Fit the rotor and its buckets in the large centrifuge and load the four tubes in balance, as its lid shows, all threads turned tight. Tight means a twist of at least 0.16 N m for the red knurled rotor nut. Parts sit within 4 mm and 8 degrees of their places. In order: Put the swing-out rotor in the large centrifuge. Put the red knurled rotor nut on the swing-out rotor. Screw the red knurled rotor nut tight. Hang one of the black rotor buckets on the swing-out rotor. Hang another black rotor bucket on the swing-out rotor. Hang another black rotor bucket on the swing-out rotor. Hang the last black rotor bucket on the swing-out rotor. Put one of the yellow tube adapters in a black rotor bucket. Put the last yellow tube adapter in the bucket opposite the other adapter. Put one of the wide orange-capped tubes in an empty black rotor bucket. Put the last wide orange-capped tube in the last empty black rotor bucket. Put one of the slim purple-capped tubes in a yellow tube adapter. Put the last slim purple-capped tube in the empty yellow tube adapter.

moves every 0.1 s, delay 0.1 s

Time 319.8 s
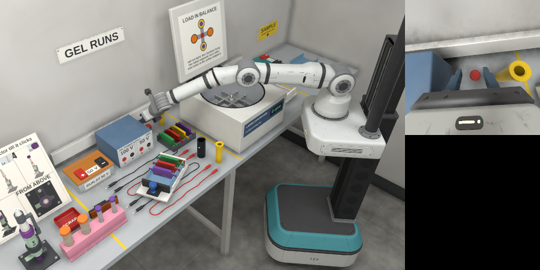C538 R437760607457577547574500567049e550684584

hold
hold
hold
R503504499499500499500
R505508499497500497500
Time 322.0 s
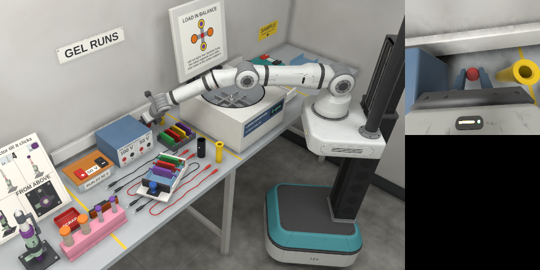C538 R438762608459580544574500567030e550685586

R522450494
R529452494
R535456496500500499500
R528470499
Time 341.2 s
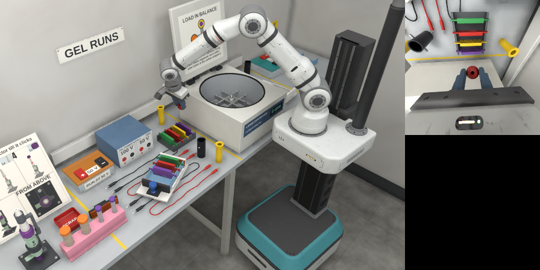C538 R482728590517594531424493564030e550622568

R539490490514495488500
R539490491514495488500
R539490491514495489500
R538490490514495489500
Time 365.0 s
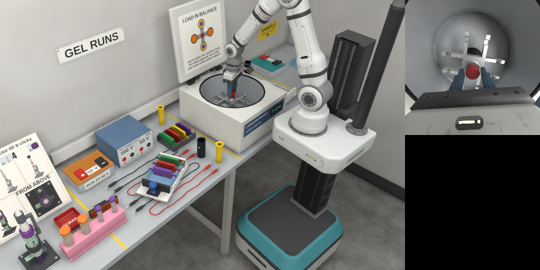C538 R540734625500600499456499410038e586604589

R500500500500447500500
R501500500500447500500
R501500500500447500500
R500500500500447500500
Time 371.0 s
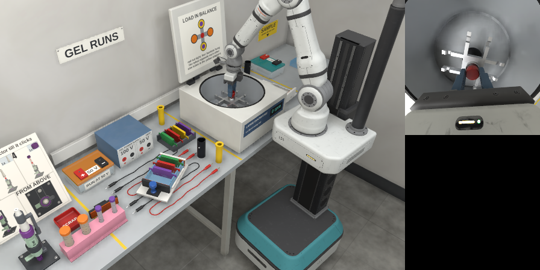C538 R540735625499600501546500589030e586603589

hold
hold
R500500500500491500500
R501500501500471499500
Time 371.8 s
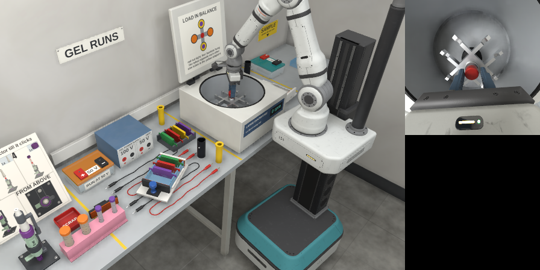C538 R540735625500600501481499598037e586604589

R500500500500447500500
R500500500500447500500
R500500500500447500500
R500500500500447500500
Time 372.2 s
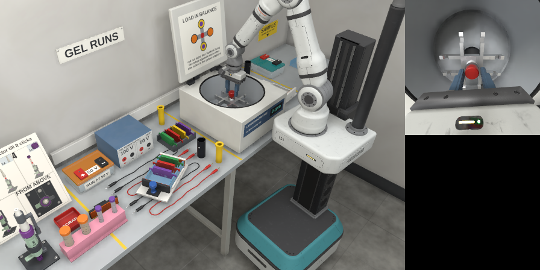C538 R540735625499600501417499556037e586603589

R500500500501447500500
R500500500501447500500
R500500499500447499500
R500500500500447499500
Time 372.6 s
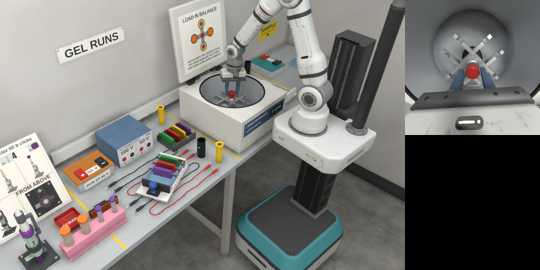C538 R540735625499600501402499480037e586603589

R500500500500447500500
R500499500500447500500
R500499500500447500500
R500500500500447500500
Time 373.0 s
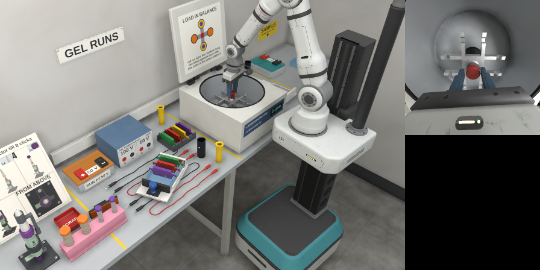C538 R540735625499600500445500417037e586603589

R500500500501447500500
R500500500501447499500
R500500500500447499500
R500500500500447500500
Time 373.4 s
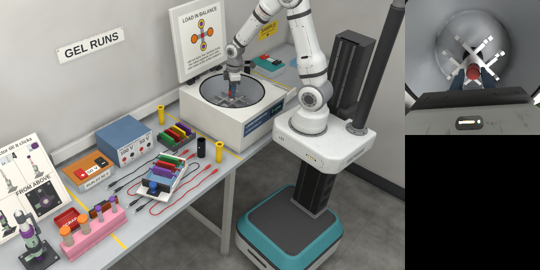C538 R540735625499600500520501402037e586603589

R500500500500447500500
R500500500500447500500
R500500500500447500500
R500500500501447500500
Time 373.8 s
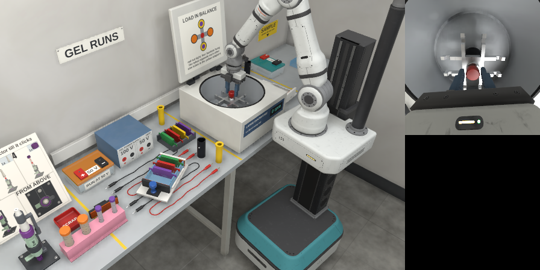C538 R540735625499600500584500445037e586604589

R500500500501447500500
R500500500500448500500
R500500500500448499500
R500499500500447499500
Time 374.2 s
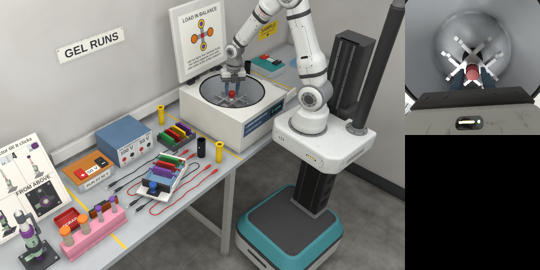C538 R540735625500600500598500520037e586604589

R500499500500455500500
R500500500500475500500
hold
hold
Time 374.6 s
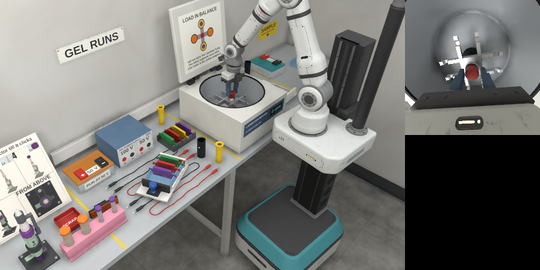C538 R540735625500600501575499566037e586604589

R500500500500500500462
hold
hold
hold
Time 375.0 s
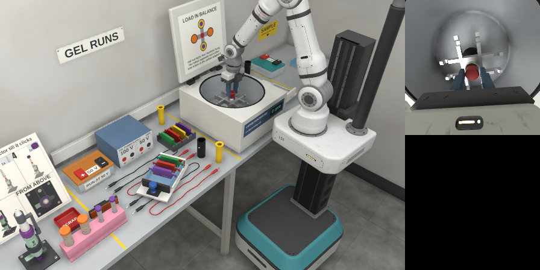C538 R540735625500600501575499566031e586604589

hold
hold
R501500501500509500500
R501500501500529501500
R501500501500545501500
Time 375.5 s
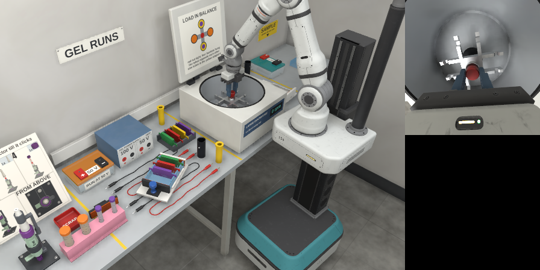C538 R540735625500600500578500562031e586604589

R501500501500552501500
R501500500500554501500
R500500500500554501500
R500500500500554501500
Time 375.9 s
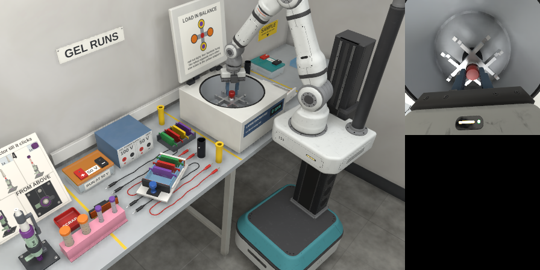C538 R540735625500600500600500496031e586604589

R500500500500553501500
R500500501500553501500
R500500501500553501500
R500500501500553501500
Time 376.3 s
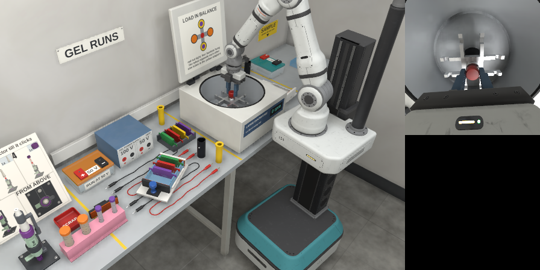C538 R540735625500600500567500426031e586604589

R500500501501553501500
R500500501501553500500
R500500501500553500500
R499500501501553500500
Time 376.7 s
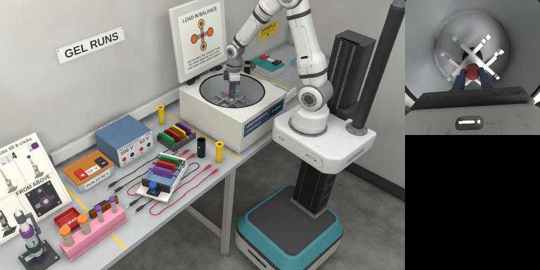C538 R540735625499600500495500400031e586604589

R500500501501553500500
R500500502501553501500
R500500502501553500500
R500500502500553500500
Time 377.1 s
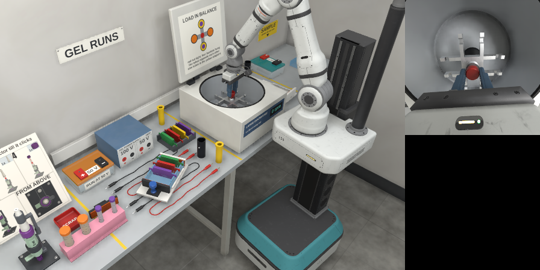C538 R540735624499600500426500433031e586603589

R500500502500553500500
R500500502501553500500
R500500502501553500500
R500500502500553500500
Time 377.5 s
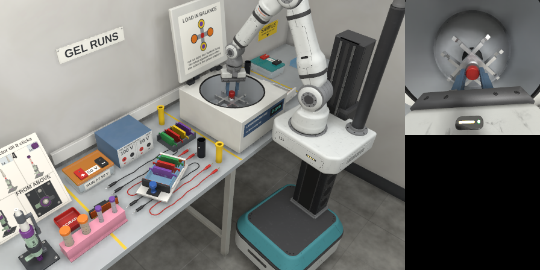C538 R540735624499600501400499505031e586603589

R501500502500553500500
R501500502500553500500
R501500502500553500500
R501500502500553500500
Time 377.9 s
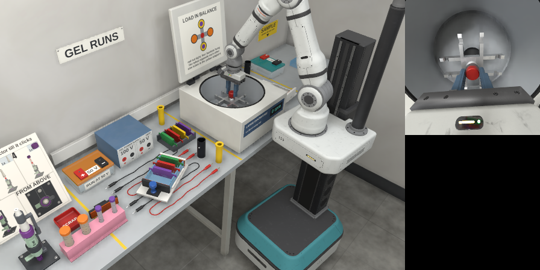C538 R540735624499600501433499574031e586604589

R501500502500553500500
R501500502500553500500
R501500501500552500500
R501500501500544500500
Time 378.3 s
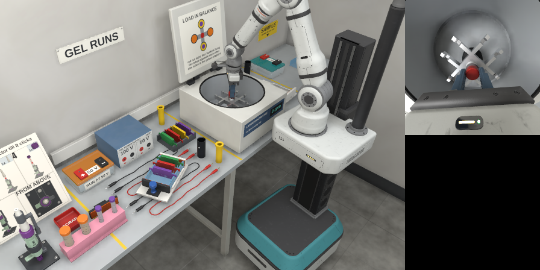C538 R540735625500600501506499600031e586604589

R501500501500525500500
hold
hold
R501500501500500500510
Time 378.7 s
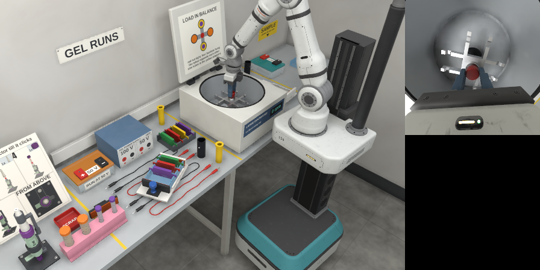C538 R540735625500600501545499589031e586604589

R501500501500499500507
hold
hold
R500500500500499500500
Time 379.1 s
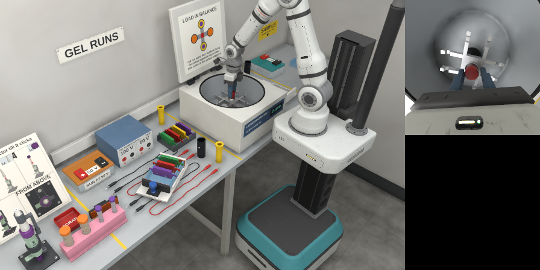C538 R540735625500600501545499589038e586604589

R500500500500483500500
R500500500500461500500
R500500500500449500500
R500500500500447500500
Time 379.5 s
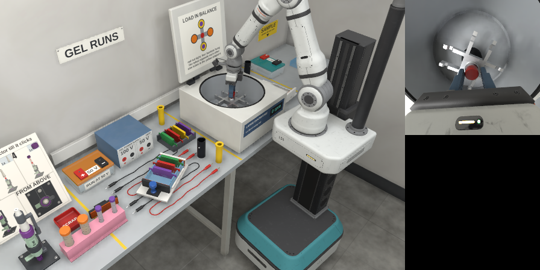C538 R540735625500600501519499598038e586604589

R500500500499447500500
R500499500499447500500
R500499500500447500500
R500500499500447500500
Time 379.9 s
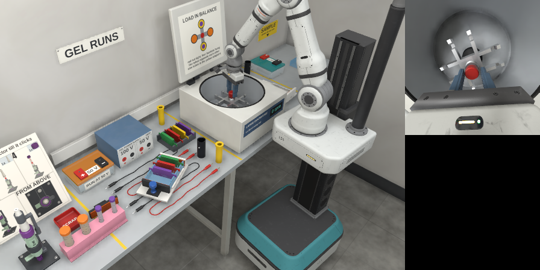C538 R540735625500600500436500577038e586604589

R500500499500447499500
R500500500500447499500
R500500500500447500500
R500500500500447500500
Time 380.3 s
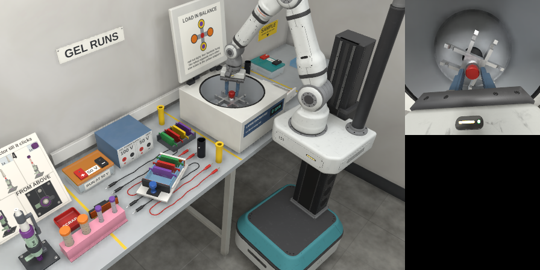C538 R540735625500600501402500519038e586604589

R500500500500447499500
R500500500499447499500
R500500500499447500500
R500500501500447500500
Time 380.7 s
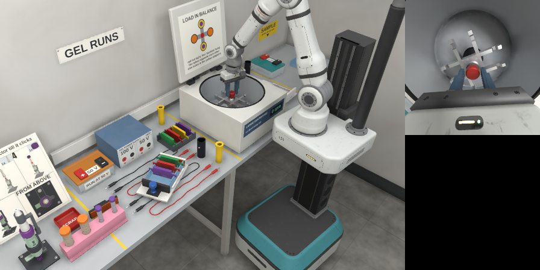C538 R540735625501600500417501444038e585604589

R500500500500447500500
R500500500500447500500
R500500500500447499500
R500499500500447499500
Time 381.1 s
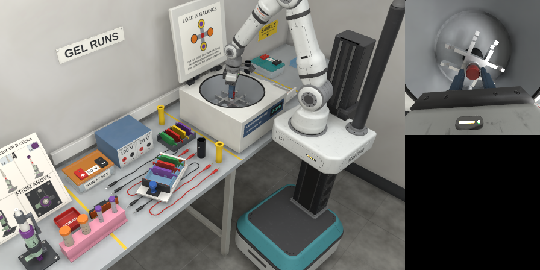C538 R540735625500600501482501402038e586604589

R500499500500447500500
R500500500500447500500
R501500500500447500500
R500500500499447499500
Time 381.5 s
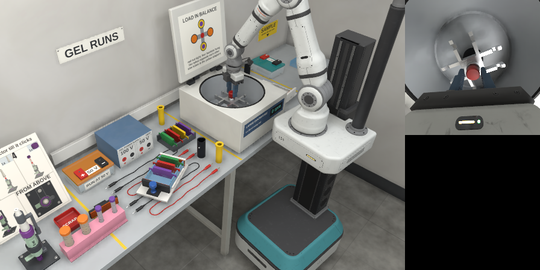C538 R540735625500600501557501418038e586604589

R500500500500447499500
R500500500500447500500
R500500500500447500500
R500500500499447500500
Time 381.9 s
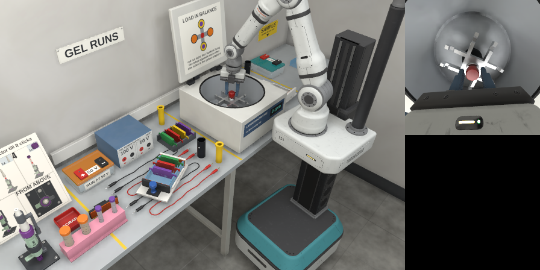C538 R540735625500600501598500482038e586604589

R500500500499447500500
R500500500500449500500
R500499500500465500500
R500499500500485500500
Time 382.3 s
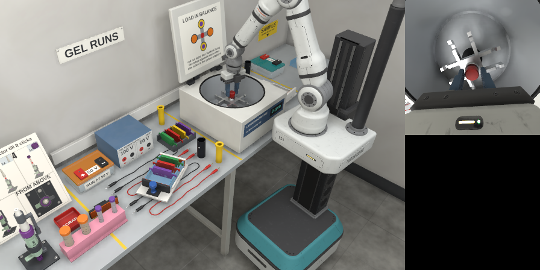C538 R540735625500600501583500556038e586604589

hold
R500500500500500500462
hold
hold
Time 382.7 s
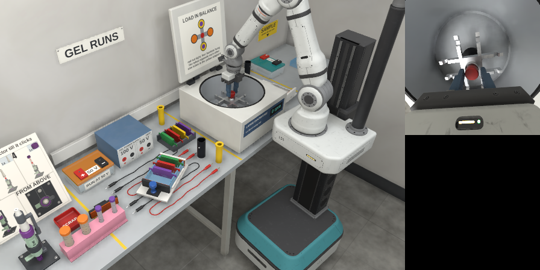C538 R540735625500600501574500567034e586604589

hold
R501500501500502500500
R501500501500518500500
R501500501500539500500
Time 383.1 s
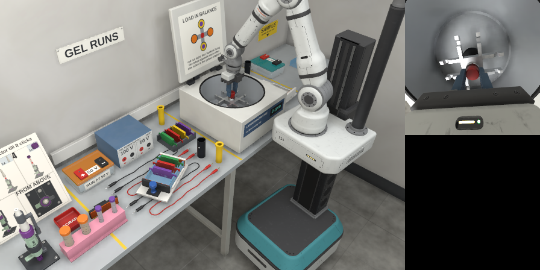C538 R540735625500600501575500566030e586604589

R501500501500550500500
R501500500501553500500
R501500500501554500500
R501500500500554500500
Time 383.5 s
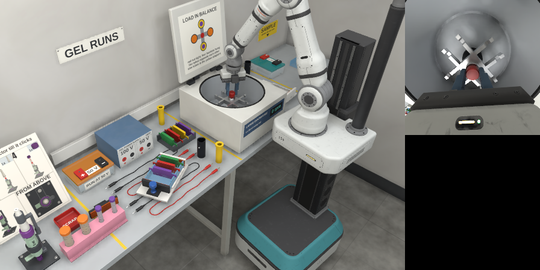C538 R540735625500600501600500507030e586604589

R500500500500553500500
R500500500501553500500
R500500501501553500500
R500500501501553500500
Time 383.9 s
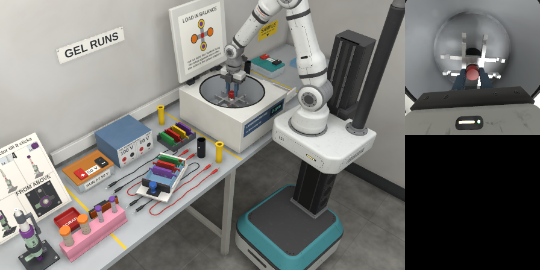C538 R540735625501600501575500434030e585604589

R500500501501553500500
R500500501501553500500
R500500501501553500500
R500500501502553500500
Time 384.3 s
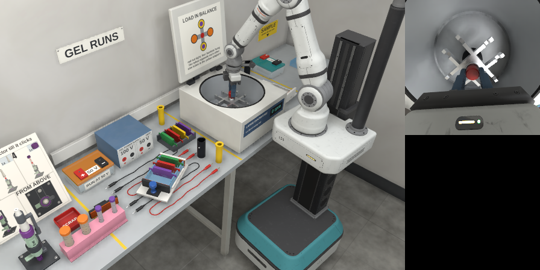C538 R540735625501600500506500400030e585604589

R500500501502553500500
R500501502502553500500
R500501502501553500500
R500501502501553499500
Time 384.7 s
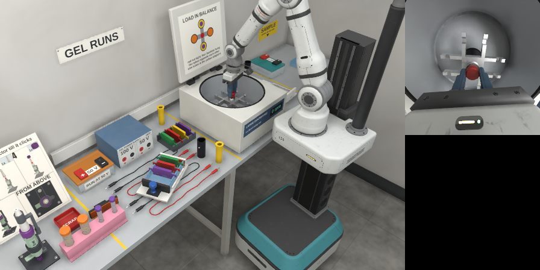C538 R540735624500600499434499425030e586604589

R500501502501553499500
R500501502501553499500
R500501502501553499500
R500501502501553499500
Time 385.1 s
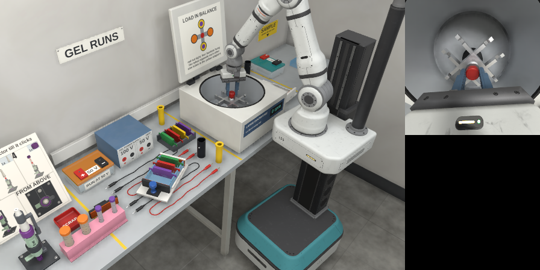C538 R540735624499600499400499494030e586604589

R501501502501553499500
R501501502501553499500
R501501502501552499500
R501501502500552499500
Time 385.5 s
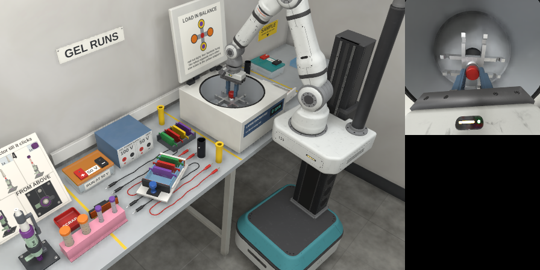C538 R540735624499600500426499567030e586604589

R501501502500553499500
R501501502500553499500
R501501502500553499500
R501501501500552499500
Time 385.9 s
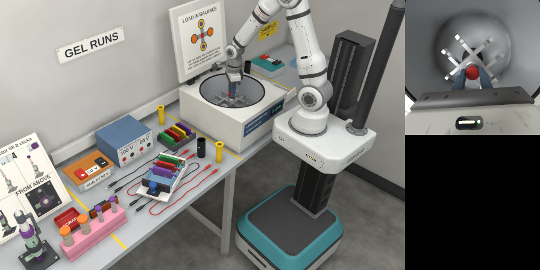C538 R540735625499600500494500600030e586604589

R501501501500535500500
R501501501500514500500
R501501501500503499500
hold
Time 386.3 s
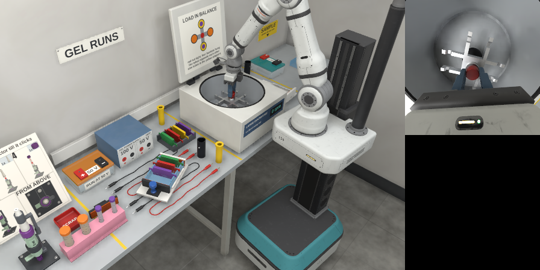C538 R540735625499600501544500590030e585604589

hold
R500500500500500500500
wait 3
R500500500500500500510
R500500500500500500508
hold
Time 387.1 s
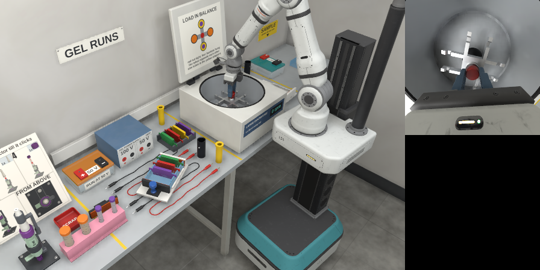C538 R540735625499600501545500589030e586604589

hold
hold
R500500501500485500500
R501500501500462499500
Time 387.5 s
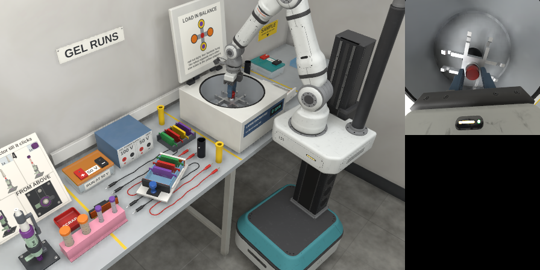C538 R540735625499600501537500593038e585604589

R501500500500448499500
R501500500500445500500
R500500500500444500500
R500500500500444500500
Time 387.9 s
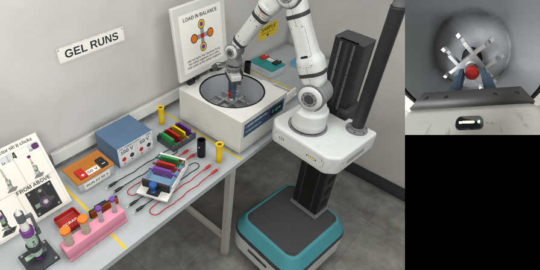C538 R540735625500600501460499592038e585604589

R500500500500444500500
R500500500500444500500
R500500500500444500500
R500500500500445500500
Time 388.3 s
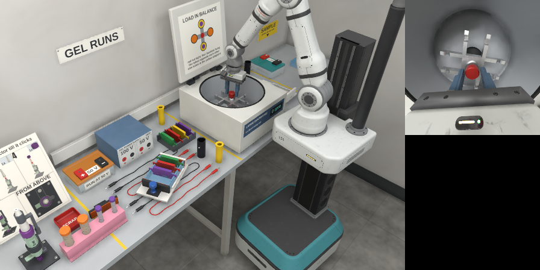C538 R540736625499600501409499542038e586604589

R500500500500445500500
R500500500500444500500
R500500500500444500500
R500500500500444500500
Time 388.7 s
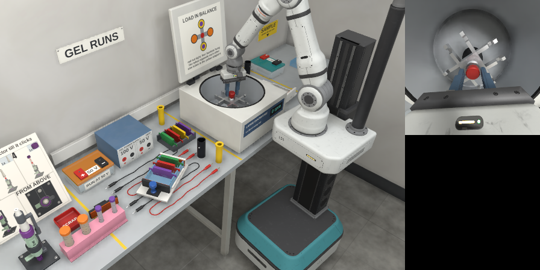C538 R540736625499600500408499462038e586604589

R500500500501444499500
R500500500501444499500
R500500500500444500500
R500500500500444500500
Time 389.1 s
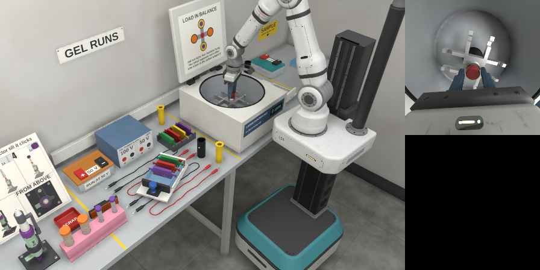C538 R540736625499600501466500406038e585604589

R500499500500444500500
R500499499500444500500
R500500500500444500500
R500500500500444499500
